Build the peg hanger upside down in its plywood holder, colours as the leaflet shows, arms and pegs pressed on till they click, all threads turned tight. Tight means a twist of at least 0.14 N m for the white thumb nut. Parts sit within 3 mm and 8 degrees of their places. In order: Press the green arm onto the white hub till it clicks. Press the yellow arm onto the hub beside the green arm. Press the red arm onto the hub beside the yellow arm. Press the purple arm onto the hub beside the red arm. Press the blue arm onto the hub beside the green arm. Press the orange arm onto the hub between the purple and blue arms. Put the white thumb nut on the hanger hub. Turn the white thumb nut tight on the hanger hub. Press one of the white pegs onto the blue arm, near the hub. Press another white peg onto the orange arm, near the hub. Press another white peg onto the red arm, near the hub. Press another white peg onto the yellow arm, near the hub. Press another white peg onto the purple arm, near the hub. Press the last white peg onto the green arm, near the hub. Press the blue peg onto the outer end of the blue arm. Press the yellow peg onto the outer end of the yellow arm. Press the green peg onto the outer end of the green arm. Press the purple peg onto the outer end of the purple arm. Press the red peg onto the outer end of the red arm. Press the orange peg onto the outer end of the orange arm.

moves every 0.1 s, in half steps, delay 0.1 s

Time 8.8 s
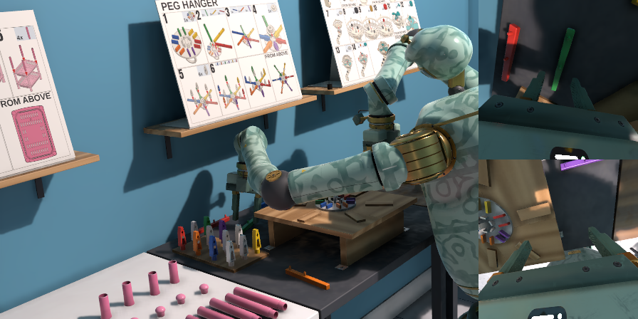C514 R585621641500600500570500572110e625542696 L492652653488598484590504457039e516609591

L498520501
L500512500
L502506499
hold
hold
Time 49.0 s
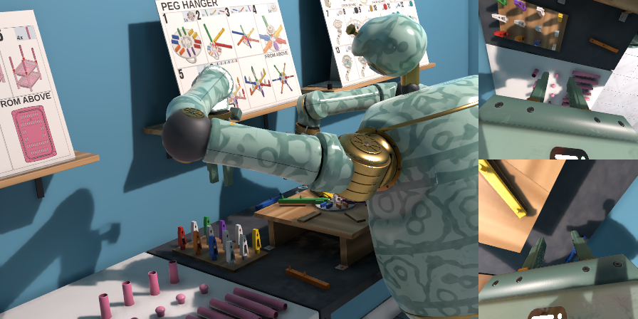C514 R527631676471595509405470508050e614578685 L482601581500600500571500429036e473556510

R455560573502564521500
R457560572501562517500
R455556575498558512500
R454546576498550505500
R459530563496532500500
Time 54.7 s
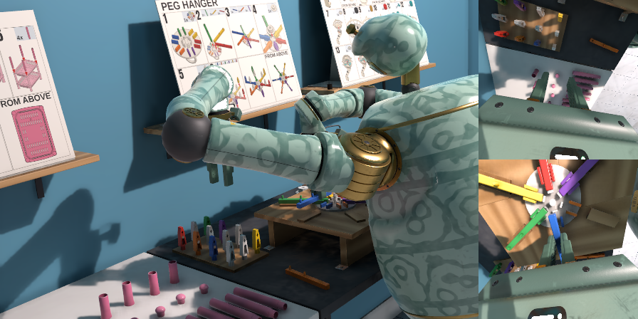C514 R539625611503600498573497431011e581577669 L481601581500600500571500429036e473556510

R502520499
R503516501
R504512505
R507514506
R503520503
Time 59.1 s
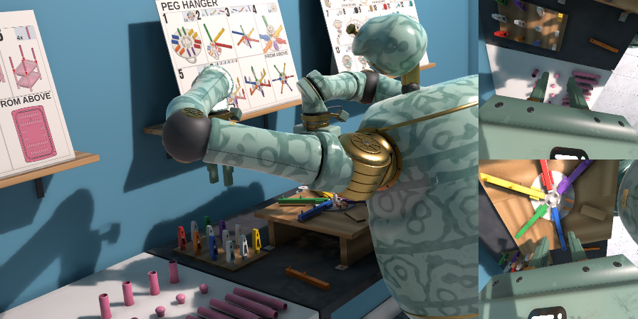C514 R540611612500600500572500431036e582565669 L482601581500600500571500429036e473556510

B496489500
B491478500
B487467500
B485459500
B483454500
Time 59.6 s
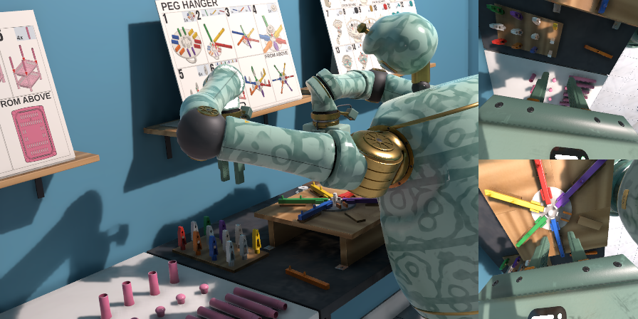C514 R550611617500600500572500431036e596565675 L493601586500600500571500429036e486556516

B482453500
B483455500
B484459500
R499500498 B487467500
B492477500
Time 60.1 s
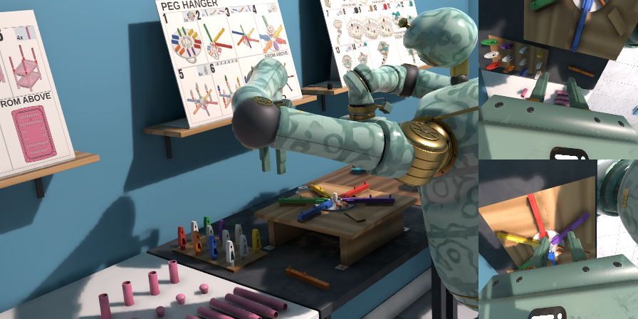C514 R574611628500600499572500431036e618565685 L516601598500600500571500429036e508556527

R497500497502500499500 B496489500
hold
hold
R502498499
hold
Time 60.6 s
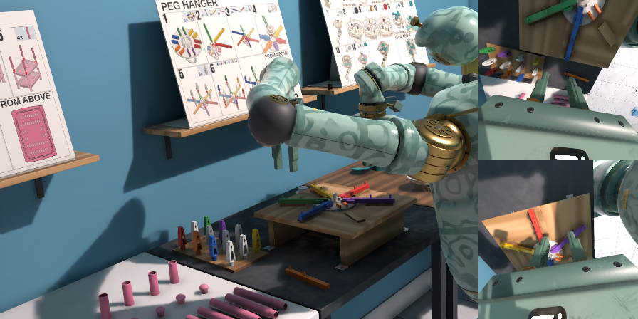C514 R577611629500600500572500431036e620565686 L519601599500600500571500429036e511556528

hold
hold
R520500522 L502516484500508500514
R540500548 L504534468501520502500
R555498570 L506548458503544503500
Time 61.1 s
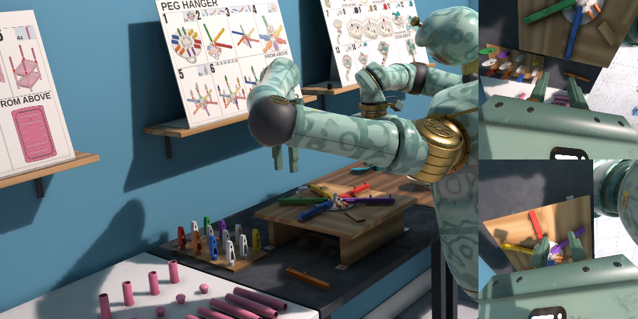C514 R580611633500600500572500431036e626565691 L520603597500600500567500426050e511559524

R567498583 L505556450503566503500
R574498588 L506560448503578503500
R575498592 L506560448503580501500
R575498592 L508558447504580500500
R572500589 L508558447504580500500
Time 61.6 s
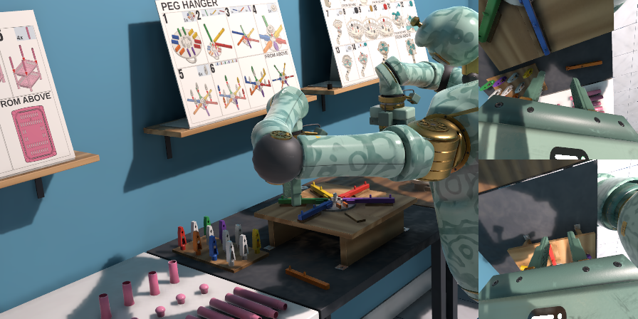C514 R599611656499600499572500431036e656570703 L521619584500600504508504400050e513574507

R561500574 L508558447504580498500
R548500558 L508560447504580498500
R527500532 L508560447504580498500
L508558447503576497500
L507550454501554497500
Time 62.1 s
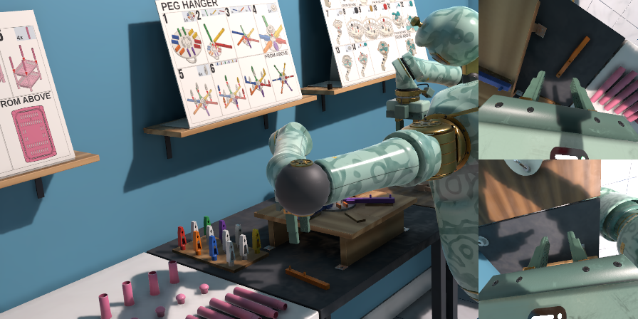C514 R611611671499600499572500431036e673573704 L524636569506600507438509422050e523580491

R500498500502500499500 L506540463502530499500
L504520479
L501506493500504500500
R502500499 L500500500
hold
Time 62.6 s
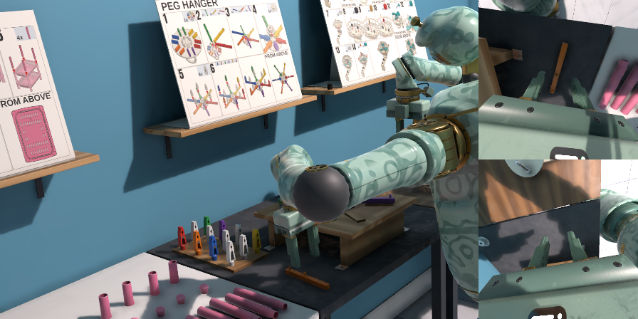C514 R611611671500600500572500431036e672572704 L525643563508599507423511438050e526580487

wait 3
R501498502
hold
hold
R502500499
hold
L506512498500500500474
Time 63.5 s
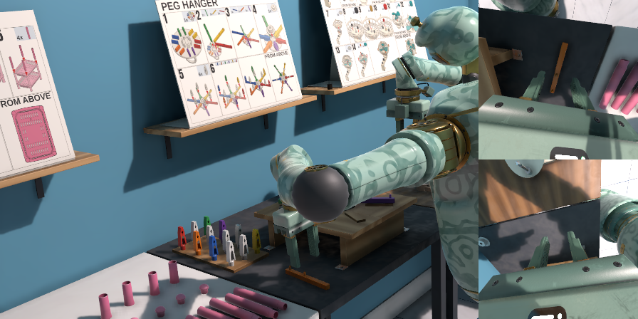C514 R611611672500600500572500431036e673572704 L525643563508599507423510437050e526580487

L510532494
L514544492500502500500
L512546493
L508536494500502500500
L505524496
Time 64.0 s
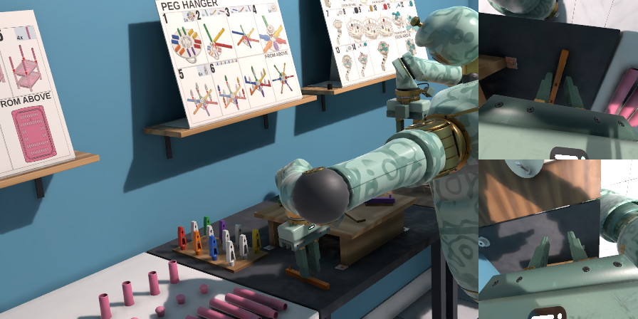C514 R611611672500600500572500431036e673572704 L527653561508599507422511438024e526581487

L502512499
hold
hold
hold
L499500498500500500476
hold
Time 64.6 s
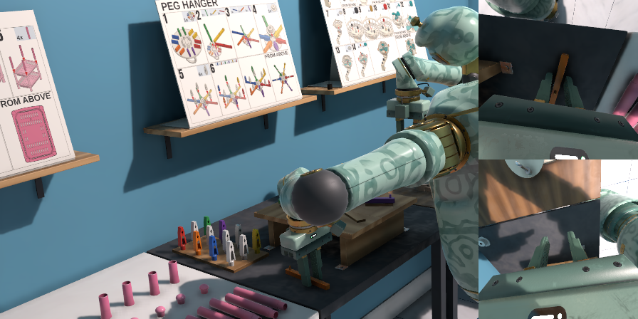C514 R611611672500600500572500431036e673572704 L528655561508599507422511439024e526582487

hold
hold
L502486504500496500500
L503468507498490501500
L504450516497470499500
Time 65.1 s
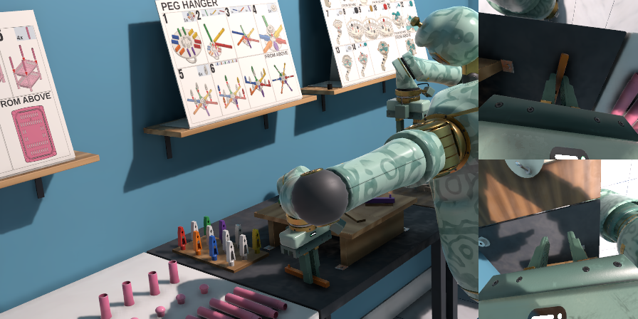C514 R611611672500600500572500431036e673572704 L528652562508599506424510436011e526581487

L505436528497444497500
L507432536497424497500
L505432539495416498500
L507436538493414499500e467488546
L510442539493414499500e466480549
